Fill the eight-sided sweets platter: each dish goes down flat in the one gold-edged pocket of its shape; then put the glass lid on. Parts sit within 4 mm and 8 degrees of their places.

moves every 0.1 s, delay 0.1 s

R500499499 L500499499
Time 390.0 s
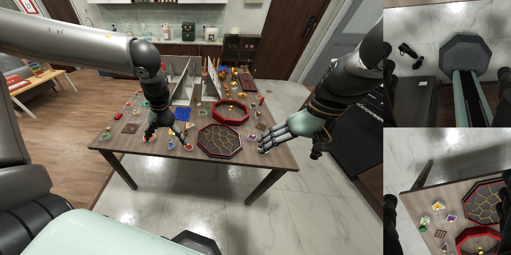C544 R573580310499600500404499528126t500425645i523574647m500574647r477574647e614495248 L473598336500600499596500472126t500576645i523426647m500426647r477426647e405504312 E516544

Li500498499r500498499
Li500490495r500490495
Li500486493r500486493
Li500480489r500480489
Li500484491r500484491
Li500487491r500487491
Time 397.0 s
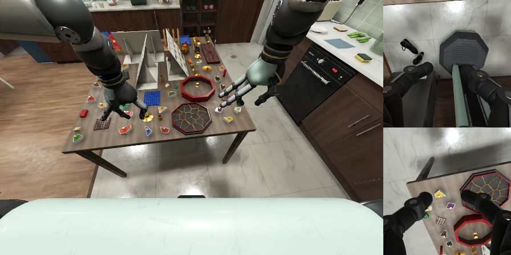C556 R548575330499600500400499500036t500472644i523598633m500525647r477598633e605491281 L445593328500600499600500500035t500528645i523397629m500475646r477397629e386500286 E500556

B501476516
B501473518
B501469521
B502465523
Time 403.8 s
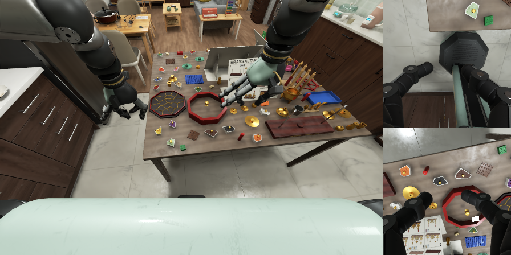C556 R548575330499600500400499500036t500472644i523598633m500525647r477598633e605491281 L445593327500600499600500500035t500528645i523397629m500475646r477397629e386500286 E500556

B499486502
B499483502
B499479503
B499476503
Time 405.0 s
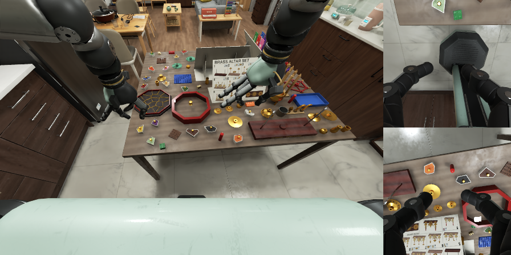C556 R548575330499600500400499500036t500472644i523598633m500525647r477598633e603491281 L444593328500600499600500500035t500528645i523397629m500475646r477397629e384500286 E500556

B498448506
B498445507
B498442507
B498440507
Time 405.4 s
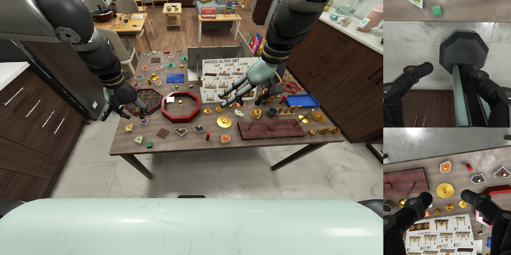C556 R548575330499600500400499500036t500472644i523598633m500525647r477598633e602491281 L445593327500600499600500500035t500528645i523397629m500475646r477397629e384500286 E500556

B498438507
B497436508
B497434509
B497432509
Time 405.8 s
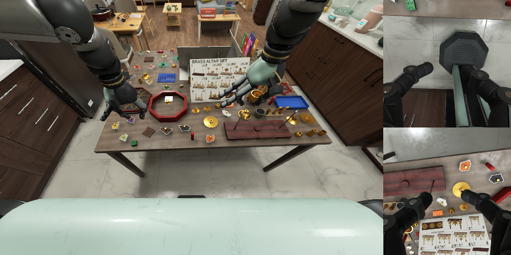C556 R548575330499600500400499500036t500472644i523598633m500525647r477598633e602491281 L444593327500600499600500500035t500528645i523397629m500475646r477397629e383500286 E500556

B497430508
B497429508
B498428509
B498428509
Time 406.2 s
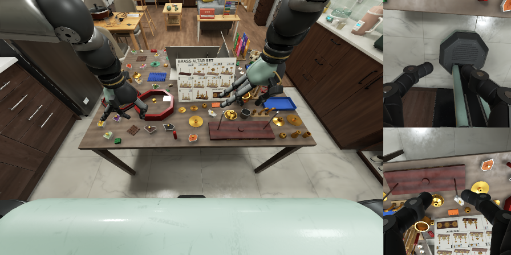C556 R548575330499600500400499500036t500472644i523598633m500525647r477598633e601491281 L444593328500600499600500500035t500528645i523397629m500475646r477397629e383500286 E500556

B497426509
B497425509
B497424509
B497424509
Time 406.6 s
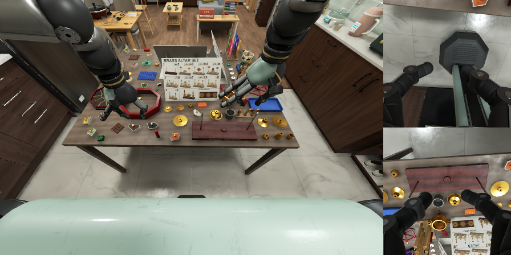C556 R548575330499600500400499500036t500472644i523598633m500525647r477598633e601491281 L445593327500600499600500500035t500528645i523397629m500475646r477397629e383500286 E500556

B497424509
B498424510
B498424510
B497424509
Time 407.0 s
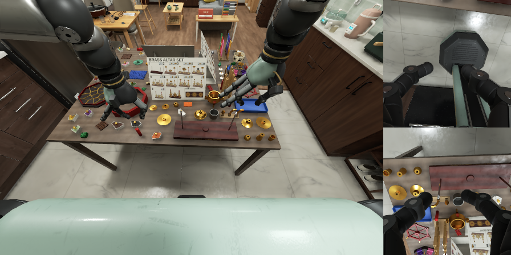C556 R548575330499600500400499500036t500472644i523598633m500525647r477598633e605491281 L444593328500600499600500500035t500528645i523397629m500475646r477397629e386500286 E500556

B497423509
B497425509
B497426509
B497426509
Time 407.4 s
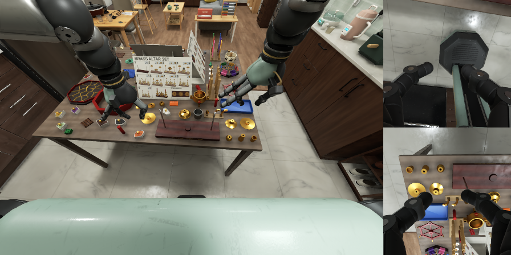C556 R548575330499600500400499500036t500472644i523598633m500525647r477598633e601491281 L444593327500600499600500500035t500528645i523397629m500475646r477397629e382500286 E500556

B497428509
B497429509
B498430508
B498432508
